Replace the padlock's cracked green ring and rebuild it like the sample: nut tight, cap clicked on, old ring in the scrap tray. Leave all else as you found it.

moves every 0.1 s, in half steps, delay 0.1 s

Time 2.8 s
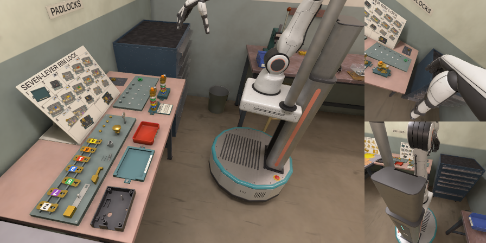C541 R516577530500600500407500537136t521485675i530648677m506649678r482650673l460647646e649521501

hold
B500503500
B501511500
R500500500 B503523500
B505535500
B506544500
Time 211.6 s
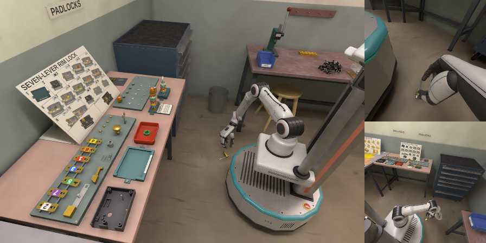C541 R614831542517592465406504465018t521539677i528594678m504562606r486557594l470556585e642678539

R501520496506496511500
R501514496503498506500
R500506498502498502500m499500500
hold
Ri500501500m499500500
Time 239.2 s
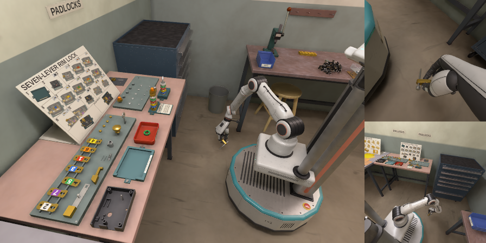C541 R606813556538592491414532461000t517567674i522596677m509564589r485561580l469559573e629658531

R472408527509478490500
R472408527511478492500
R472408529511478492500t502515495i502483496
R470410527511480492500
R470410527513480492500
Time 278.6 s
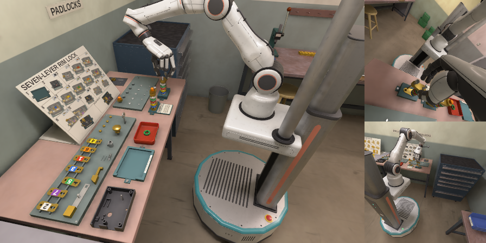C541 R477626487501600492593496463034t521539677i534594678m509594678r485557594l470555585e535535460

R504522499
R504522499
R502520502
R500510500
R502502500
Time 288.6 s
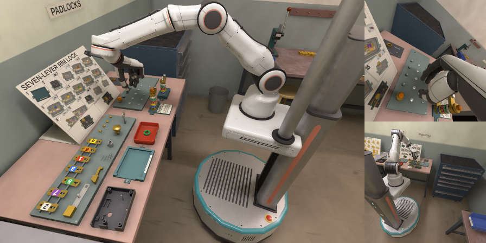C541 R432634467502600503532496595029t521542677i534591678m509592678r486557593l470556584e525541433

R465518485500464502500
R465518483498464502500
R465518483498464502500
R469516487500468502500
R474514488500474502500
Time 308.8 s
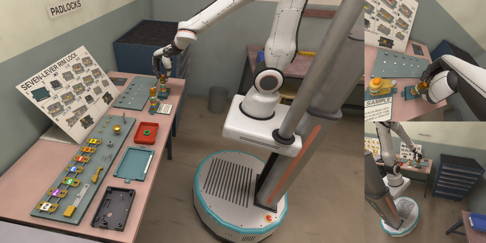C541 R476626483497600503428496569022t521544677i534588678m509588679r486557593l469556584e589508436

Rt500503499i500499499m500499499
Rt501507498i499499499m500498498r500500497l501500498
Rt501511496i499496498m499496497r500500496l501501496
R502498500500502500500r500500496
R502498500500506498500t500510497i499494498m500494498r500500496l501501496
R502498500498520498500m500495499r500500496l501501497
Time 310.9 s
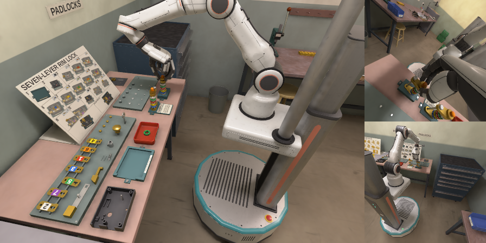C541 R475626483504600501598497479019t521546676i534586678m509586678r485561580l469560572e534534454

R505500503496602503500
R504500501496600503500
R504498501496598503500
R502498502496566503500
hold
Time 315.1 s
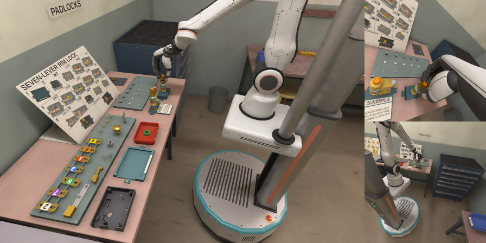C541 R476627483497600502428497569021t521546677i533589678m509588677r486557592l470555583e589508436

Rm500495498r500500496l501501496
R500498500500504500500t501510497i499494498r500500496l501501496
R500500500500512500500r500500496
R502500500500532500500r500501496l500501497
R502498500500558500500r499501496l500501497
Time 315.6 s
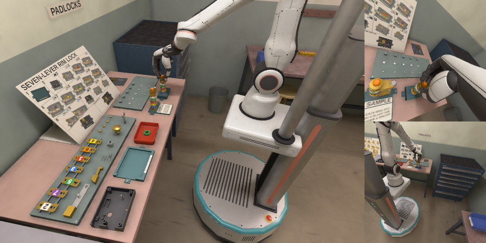C541 R476627483497600502433497574020t521547676i534588678m509587677r486557586l470557577e587508436

R498498500500576498500
R498500498500586498500r499501497l500501497
R498500498500592498500
R500500500500598498500r500502498l500501498
R500500500500602498500
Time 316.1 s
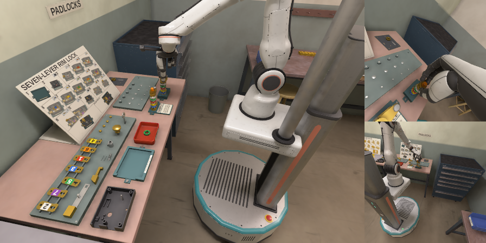C541 R476626483499600503504497600020t521547676i534588678m509587677r486558581l469559573e566512437

R500500500500602498500
R500500500498604498500r499502499
R500500502498604498500
R501500504498604498500
R500500502496604499500
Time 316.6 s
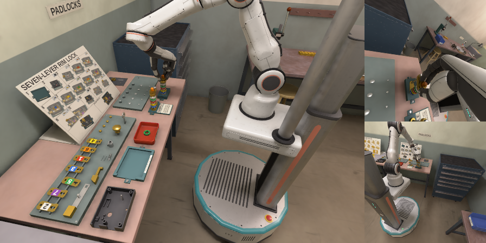C541 R475626483502600503585496553020t521547676i534587678m509587677r485561580l469559572e541526444

R503500504496602501500
R503500504496602501500
R502500502496602501500
R502500502498604500500
R505500503498602502500t503511498
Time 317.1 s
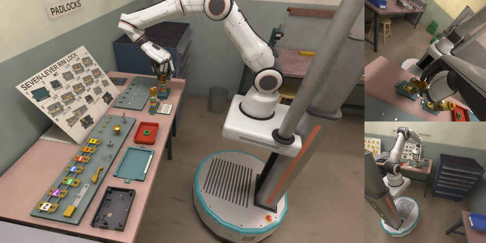C541 R475627483504600500591497459020t521547676i534588678m509587677r485561580l469559572e534536458

R507498503496598503500
R504498501496584503500
R502498502497546505500
R502498500
R502498498498502502500
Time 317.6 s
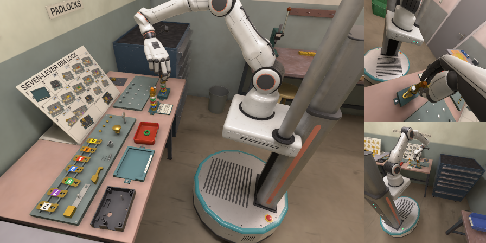C541 R476627484502600498546497411020t521547677i534588678m509587677r485561580l469559572e540532464

hold
hold
R504494499500490502500t501507498i500497499m500497499
R504492499500476500500t500501500i500499500m500499500
R502490498500456500500t500499500i500501500m500501500
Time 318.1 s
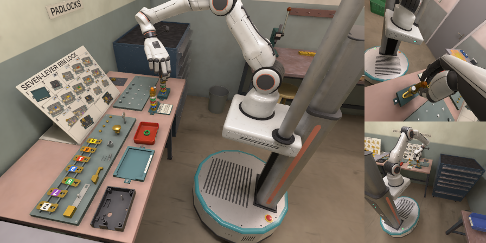C541 R476626484502600498550497414020t522546677i534588678m509588677r485561580l469559572e540533463

R500492498500436500500t500498500i500501500m500502500
R500494498500418500500t500498500i500502500m500502500
R500498498502408498500t500498500i500503500m500503500
R499498496504402497500i500501500m500501500
R501498496504402497500t500497500r500499502l500499502
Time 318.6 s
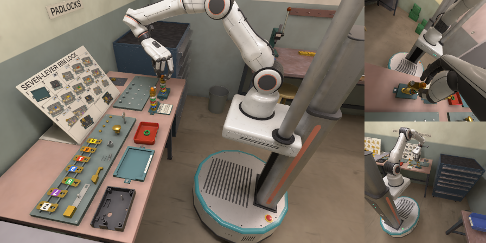C541 R475625483502600498594497467026t522543677i534591678m509591677r485561580l469559572e535533454

R502498498502402498500r500500505
R502498500502404498500t500499499m500501500r501498505l500497507
R502498500504402499500i500501500r501495506l500498505
R504496497504402501500r501497506l502497505
R504496497502402500500r500498505l502498504
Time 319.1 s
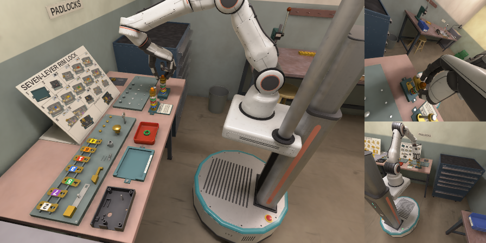C541 R476625483502600502577497564029t522541676i534591678m509591677r486556588l469556579e546522442

R502496500502404500500
R502496502502402502500r499500503l501500502
R504496499502402502500l500501502
R506496499500404502500r500501502
R506496499500406502500l500501502
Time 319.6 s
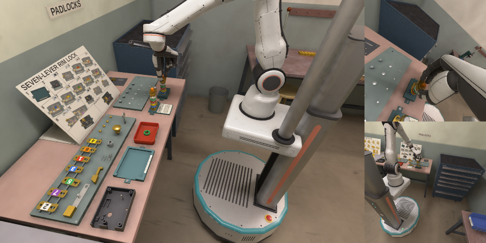C541 R476625483501600503505497600029t522541676i534592678m509592677r486556592l470555583e571511437

R506498501500408502500r500501501
R504500499500412502500
R502502502501428504500
R502506502501448504500m500501501
R502506502501472504500
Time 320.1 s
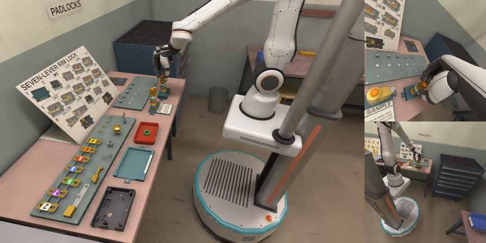C541 R476626483499600503434497575029t522541676i534592678m509591677r486557594l470555585e588508436

hold
R502498502498498502500
hold
hold
Rm500499500
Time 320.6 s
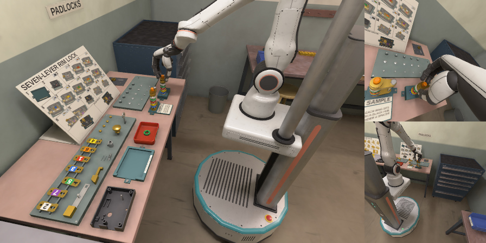C541 R476626483497600502428497569029t522541676i534592678m509592678r486557594l470555585e589508436

Rt500504500i500496500m500495500
Rm500495500
Ri500496500m500495500
Rt500499500i500496500
Rt500502500i499499500m500498499r500500499l500500499
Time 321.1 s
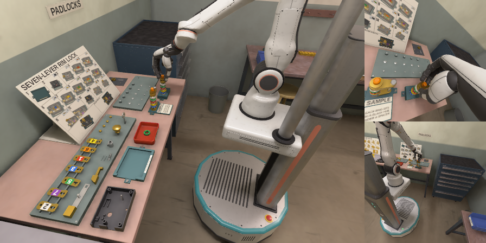C541 R476626483497600502428497569022t522543676i534587678m509586678r486557594l470555585e589508436

R502500500t500507498i499498499m500497498r500500496l501500496
Rt501511497i499497499m499496498r500500496
Rr500500496l501501496
R502500500500504500500i499495499m500495498r500500496l501501496
R500500500500512500500r500500496
R500500500500532498500r500501496l500501497
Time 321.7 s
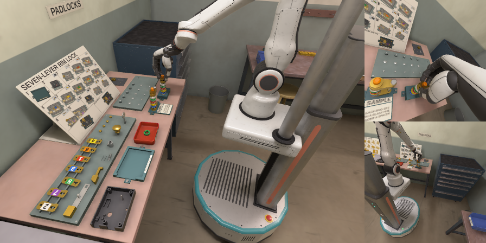C541 R476627483497600502429497571019t522546676i533587678m509586678r486557587l470557578e588508436

R500500500500558498500r500501496l500501497
R500500498500578500500
R500500498500588500500t501509498r499501496l500501497
R500500500500594498500
R498500500500598498500
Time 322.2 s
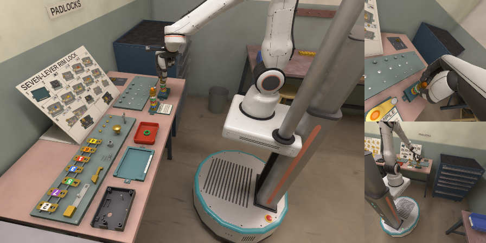C541 R476626483498600503496497600019t521546676i533586678m509586677r486558581l469558573e572511437

R498502498500598498500r500502499l500501499
R500500500499600496500
R500500500497602496500
R500502502498602498500r500502499
R500502502498604498500
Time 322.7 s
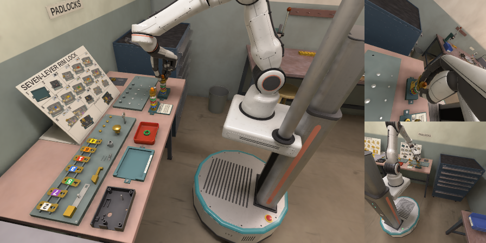C541 R475626483502600503572496569019t521546676i533586678m509586678r486560580l469559573e545523442

R502500502496604501500
R502500502496602501500
R502500502496602501500
R503502504496602501500
R503500504496602501500
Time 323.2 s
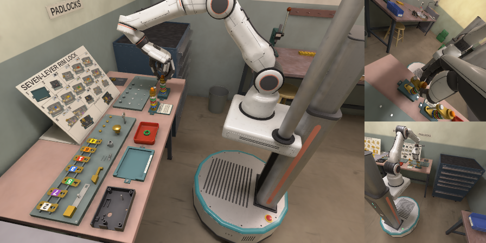C541 R475627483503600501598497478019t521546676i533586678m509586678r486561579l469559572e534535455

R504500501496602501500
R505500503498600502500
R504498501498584502500
R504498501497546505500
R502500502497514505500
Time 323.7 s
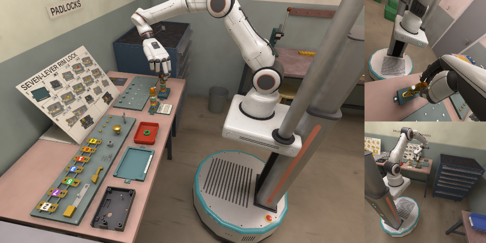C541 R476627483504600498548497412019t521546676i533586678m509586677r486561579l469559572e540533464

hold
R502500500
R502498500500496502500t502506499i500498499m500497499
R502494500500486500500t500501500i500499500m500499500
R502490500500472500500t500499500i500501500m500501500
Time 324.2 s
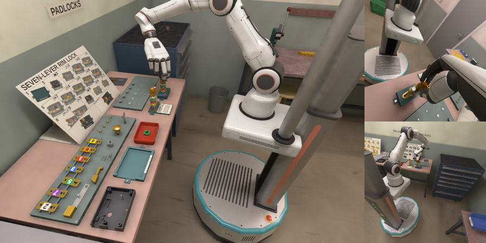C541 R476626484502600497548497413020t521545676i534586678m509586678r486561579l469559572e540533464

R500492498500450500500t499499500i500501500m500502500
R502494498502430500500t500498500i500502500
R500496498502414500500t500498500i500502500m500502500
R500496498502406498500
R499498496502404498500i500502500m500503500r500497504l501497504
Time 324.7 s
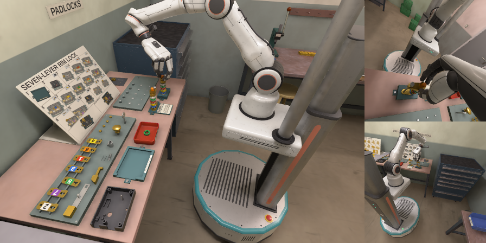C541 R475625484502600498590498456025t521542676i534589678m509589678r486561579l469559572e535534456

R501500496502404498500i500502500r500496506l500498504
R504498497504404497500r500497509l501498508
R502498498504404499500r500499507l501499505
R502498498502402500500t501499500r500499504
R504496497502402500500r500500503l500500502
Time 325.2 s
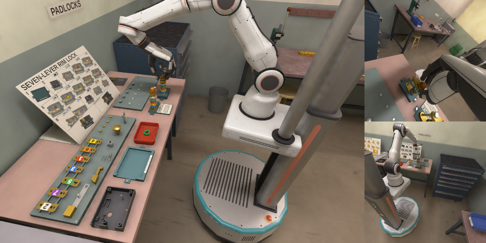C541 R475625483503600501589497545028t521542676i534591678m509591678r486557590l469556581e543524443

R504496499502404500500r500500503l500500502
R504496499502402502500l500500503
R504496499502402502500r500500502
R504496497502404502500
R504498499500406502500l501499501
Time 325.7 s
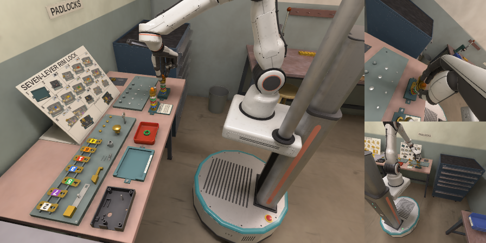C541 R476625483501600503518497598029t522541676i534591678m509592678r486557593l469556584e567512437

R506498499500408502500
R506498499500410502500
R506500499500414502500
R504504501499434504500
R502508502499456504500
